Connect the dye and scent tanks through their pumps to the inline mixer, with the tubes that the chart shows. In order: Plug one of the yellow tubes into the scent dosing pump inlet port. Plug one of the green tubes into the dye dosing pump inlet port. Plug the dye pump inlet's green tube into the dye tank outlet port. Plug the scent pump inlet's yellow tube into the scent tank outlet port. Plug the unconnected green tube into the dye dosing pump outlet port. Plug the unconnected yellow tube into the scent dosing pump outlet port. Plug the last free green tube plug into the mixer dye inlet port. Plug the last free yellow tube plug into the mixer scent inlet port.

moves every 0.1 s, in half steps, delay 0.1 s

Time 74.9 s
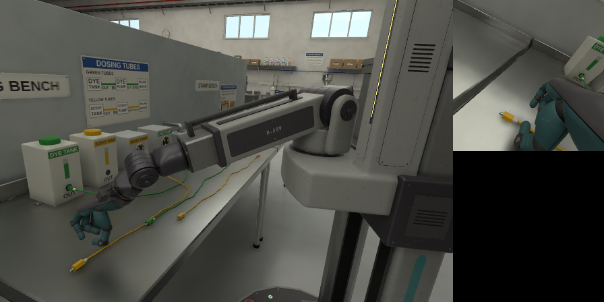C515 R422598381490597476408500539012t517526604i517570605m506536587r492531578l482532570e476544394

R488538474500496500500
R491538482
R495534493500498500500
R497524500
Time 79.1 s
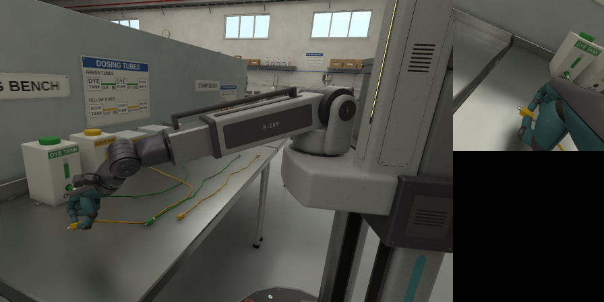C515 R411590395486597479422502563000t518535605i519558604m507533575r492529569l483531561e465537399

R469478576501538498500t500511493
R475480579501538498500t500511492i502490494
R481484581501538498500t501512492m500500501
R484486584501538498500i502489494
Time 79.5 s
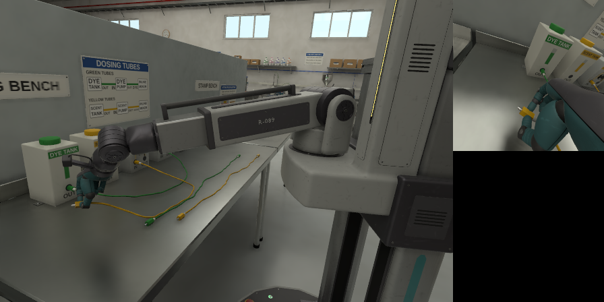C515 R406586412482597484443503582000t518535605i519558604m507533575r492529568l483531560e458533405

R488488585501538498500t501513491
R493492586503538497500t501514490i502488493m500500499
R497494587503538497500
R500498587501538498500t501515489i500488492r500500497l501500500
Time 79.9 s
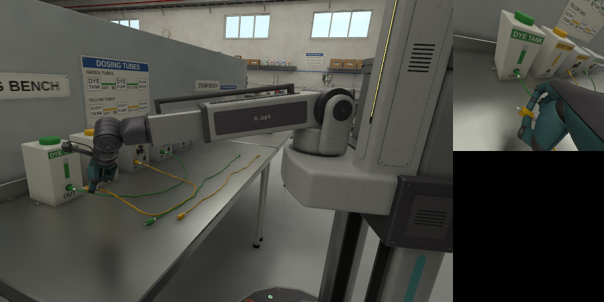C515 R404583431479597490469503595000t518535605i520558604m507533575r492529568l483531560e451531415

R504500585501538498500
R507500585503538497500t501516488i502487492m500500498l500500499
R507502585503538497500t501517487i503486491r499500497
R506506586500536497500
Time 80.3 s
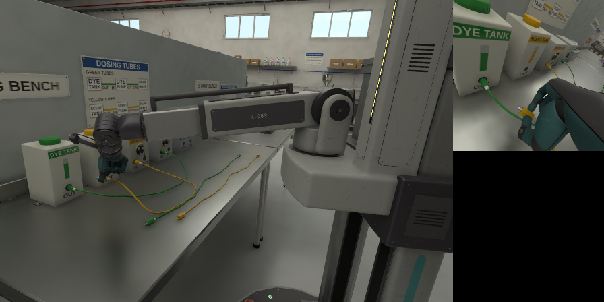C515 R406583450479598497498503600000t518535605i519558604m507533573r492529566l483531559e445531425

R504510585500536497500t502518486m500500498r499500497l501500500
R505514583503538497500r500500497l501500499
R504520582503538497500t502519485i503485490m500500498
R502526578501532498500t501520484i503484489
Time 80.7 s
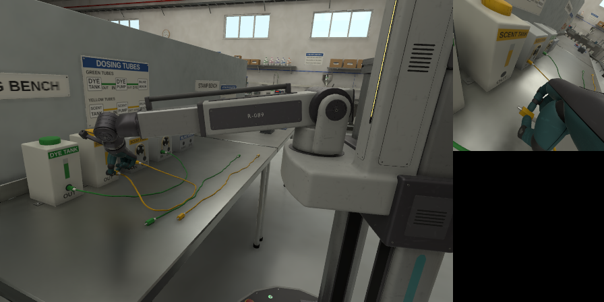C515 R407586468480598503526503596000t518536605i519558604m507533572r492529565l483531557e438533438

R500530571501524498500
R499530557501516498500t501518485i503486491m500500499l501500500
R499524538t501517486r500500498
R499516523501502498500t501515487i502488493m500500499
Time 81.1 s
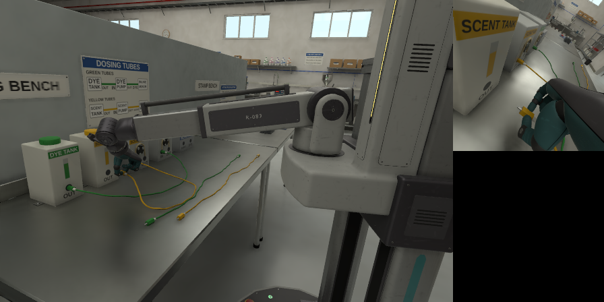C515 R407593481481598506539502592000t518536605i519558604m507533570r492529564l483531557e434539448

R499506510t500511490i501492496m500499499l500500499
R500500503500500500500t500510491i501493497
R500500500
Rl501500501
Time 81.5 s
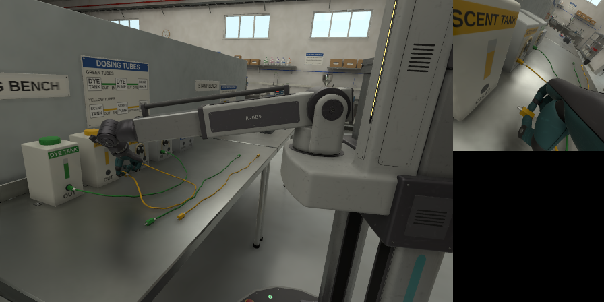C515 R407593482482598506539502592000t518536605i519559604m507532570r492529563l483531556e434539449

hold
R493502505
R484508513498498499500
R473514522498496499500
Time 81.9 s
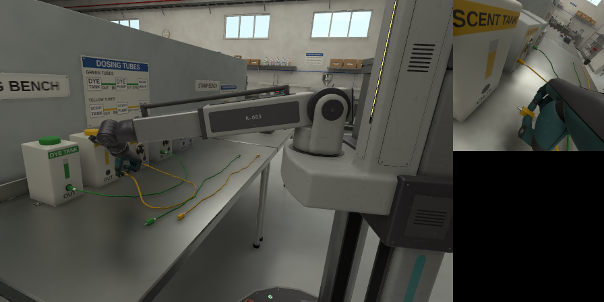C515 R406594483482598505538502592000t518536605i519559604m507532569r492529563l483531556e432540451

R464518527497494497500
R458514528497492497500
R454508526496492499500
R458504522497494500500t501512490i502491495
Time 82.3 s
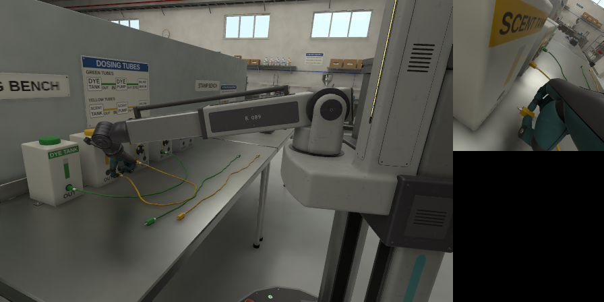C515 R397597489484599502533504594000t518536605i519559604m507532569r492529563l483531556e424542457

R471502515t501510492i502493497
R481500510i501493497
R486498507
R489500504t500510491
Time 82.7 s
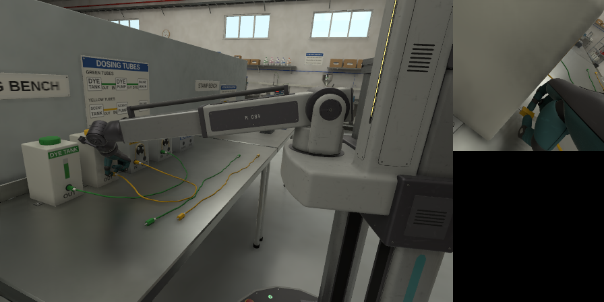C515 R392598491484599501532504595000t518536605i519559605m507532569r492529563l483531556e419543459

R489500504
R490500505
Rt501511491i502491496
Rt502512490i502489494
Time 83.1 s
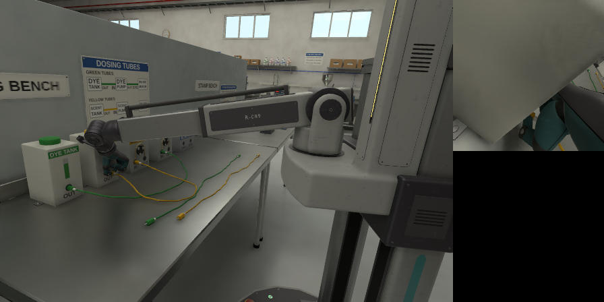C515 R391597492483599502533504594000t517536604i519560605m507532569r492529563l483531556e418543459

Rt503514489i503487493
Rt503516487i503485491
R496502502t503518485i504483489
R492502504500504500500t503519485i504482489
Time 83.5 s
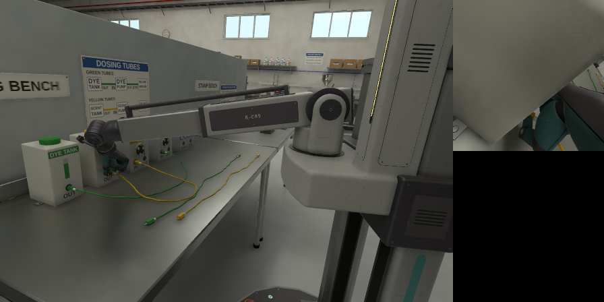C515 R391598492483599502532504594000t517536604i519559605m507532569r492529563l483531556e418543459

R489500504500508500500t503519484
R488500505500508500500
R486502507500508500500i504483489
R484504507500508500500
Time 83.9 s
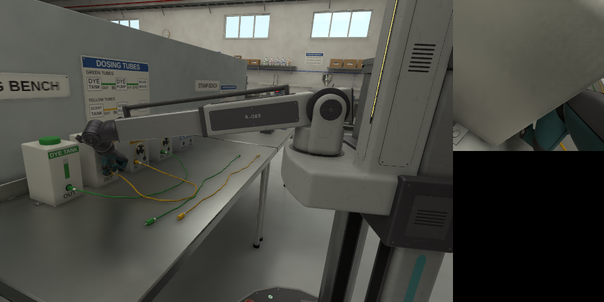C515 R389597492483599503538504592000t515537605i519559605m507532569r492529563l483531556e415543460

R484502507498506499500
R485500508498506499500
R485502508
R482502509t505518487i505481485
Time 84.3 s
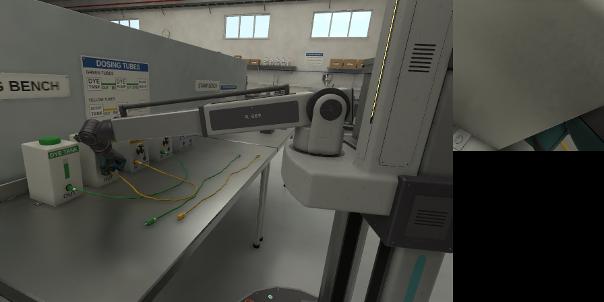C515 R388597492483599503542504591000t514537604i519559605m507532569r492529563l483531556e412543460

R481502510
R499502502
hold
hold
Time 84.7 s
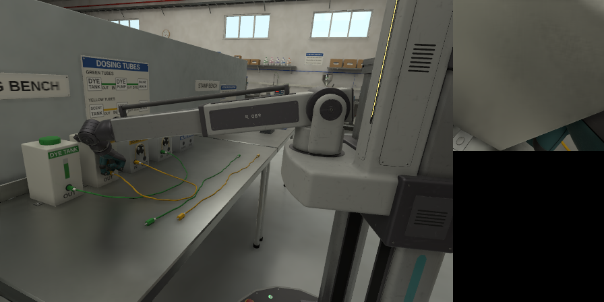C515 R388598493483599503542504591000t515536605i519559604m507532569r492529563l483531556e412543460

hold
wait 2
R500502500
R502502501
R503500500
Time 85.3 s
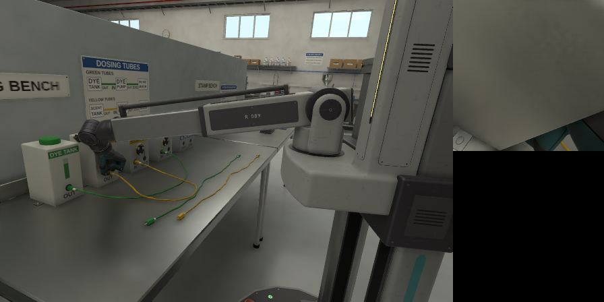C515 R388598493483599503542504591000t515536605i519559604m507532569r492529563l483531556e412543460

R504500498
Rt504518487i504482487
hold
R503500500
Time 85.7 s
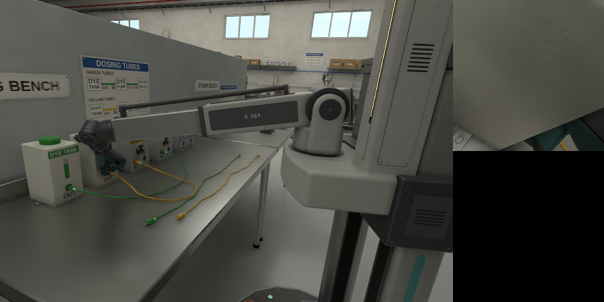C515 R388598492484599503542504591000t516536605i519558604m507532569r492529563l483531556e413543460

hold
Rt502514491i503486491
Rt501505497i501495497
R502500501t500499500i500501500r500500499l500500499
Rr500501500l499500500
Rt500499500r499500500l500500501
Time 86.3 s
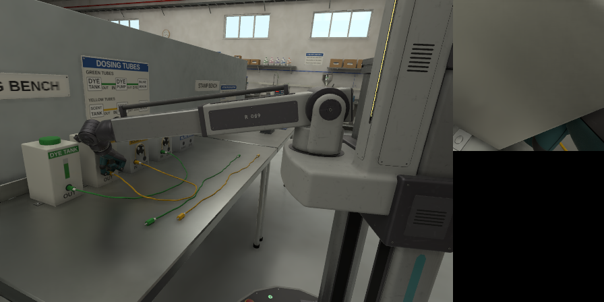C515 R388597492484599503542504591000t516535605i519559604m507532569r492529563l483531556e413543460

Rt500499500i500501501r500500501l500500501
Rt500496500i500503501r500499500l501500500
Rt500492500i499508501m500501505r500500503l500500502
Rt501490500i498512501m500502509r499501507l501499506
Rt501494500i498508500m499503510r499501506l500501510
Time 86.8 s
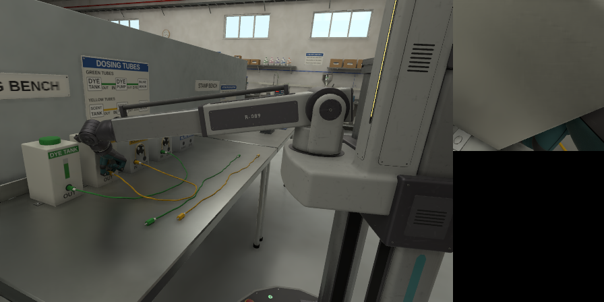C515 R389598492484599503542504591004t516529605i519565605m507532572r492529565l482531557e413543460

Rt501498499i499503500m499503509l500500506
Rm499502508r500501507l500502508
Rm500501503r500501507
R500500500m500501503r500500504l500502506
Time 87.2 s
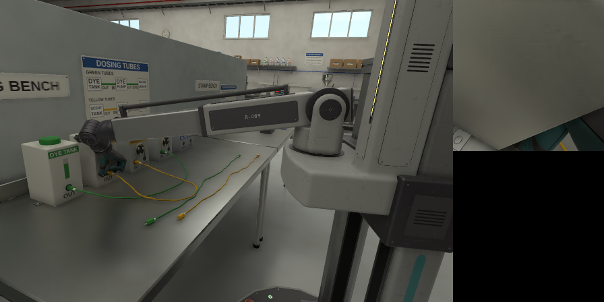C515 R388598492484599503542504591012t517525604i517570605m506535583r492530574l482531566e413543460

Rm500501503r500501502l500501502
R503498500m500501503l500500502
R503494500
R507486498m500500501
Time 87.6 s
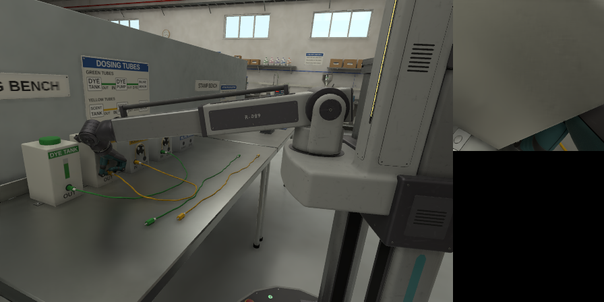C515 R389597492484599503542504591012t517526604i517570605m506536586r492531578l482532570e413542460

R511480496m500500501
R523472491
R536466486
R553466477500492500500
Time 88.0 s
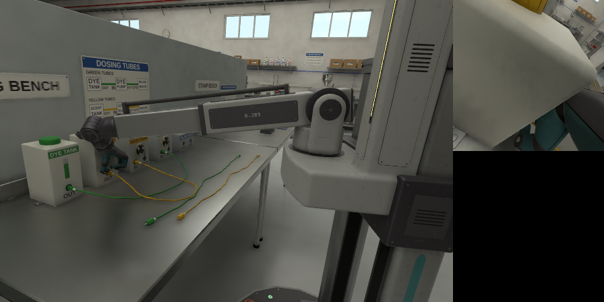C515 R393592490483599503542504591012t517526604i517570605m506536587r492531578l482532571e419537458

R566472472500482500500
R557478473500474503500
R539482476500468503500
R529484475500466503500
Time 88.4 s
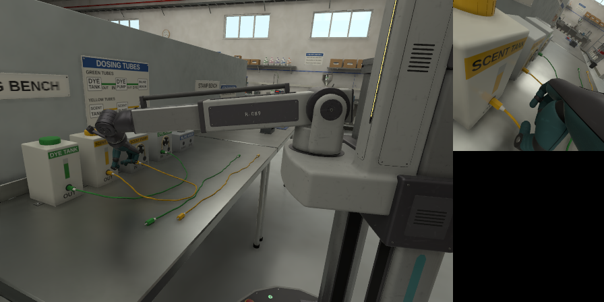C515 R405586484482598501527504596012t517526604i517570605m506536587r492531578l482532571e437532452

R528484474500466503500
R525484471500464503500
R520486470500464503500
R516492466500466503500
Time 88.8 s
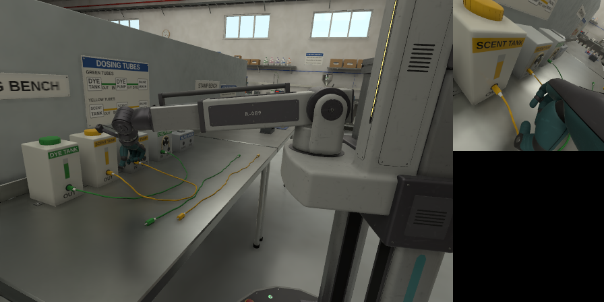C515 R412582477480598495497504600012t517526604i517570605m506536587r492531578l482532571e451529449

R513496464500466503500
R510500461500466503500
R507502461500466503500
R504502461500466503500
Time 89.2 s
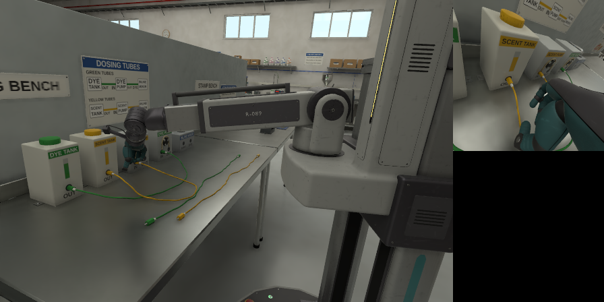C515 R414582469480598491474503596012t517526604i517570605m506536587r492531578l482532571e460529445

R504504461497464503500
R502506460497464503500
R502506460500466503500
R502506460500466503500
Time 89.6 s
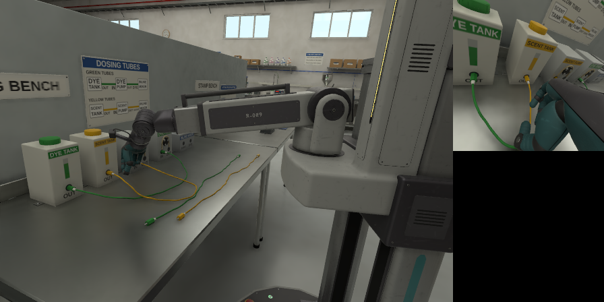C515 R414583460481597486449502586012t517526604i517570605m506536587r492531578l482532571e467530442

R501506462499464504500
R501506462499464504500
R498506462499466502500
R498508462499472502500
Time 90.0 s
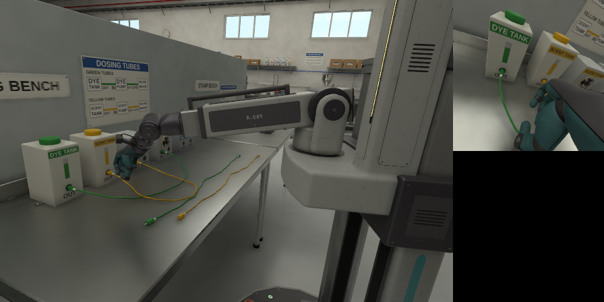C515 R415584450483597482427500569012t517526604i517570605m506536587r492531578l482532571e471531441

R499508465499476502500
R500506469499484502500
R499506473499492502500
R499504483
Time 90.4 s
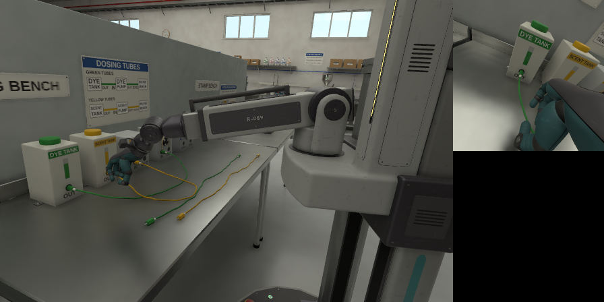C515 R415585442485597479418500557012t517526604i517570605m506536587r492531578l482532571e472533438

hold
hold
hold
hold
hold
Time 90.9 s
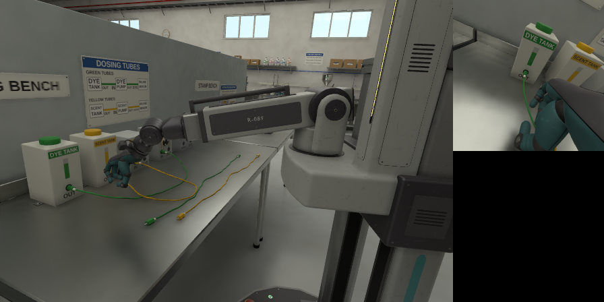C515 R415586441485597479417500556012t517526604i517570605m506536587r492531578l482532571e472533438

hold
R498500499 B500499500
R497500497 B499498500
R497500497 B499497500
R498500496 B499497500
R495502493 B499496500
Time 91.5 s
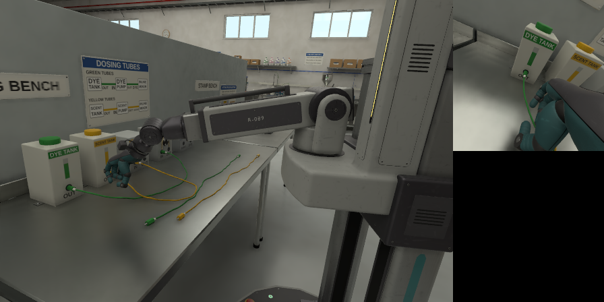C515 R415586441485597479417500556012t517526604i517570605m506536587r492531578l482532571e472533438

R495500490 B499495500
R494500492 B498495500
R495500490 B498494500
R495500488 B498493500
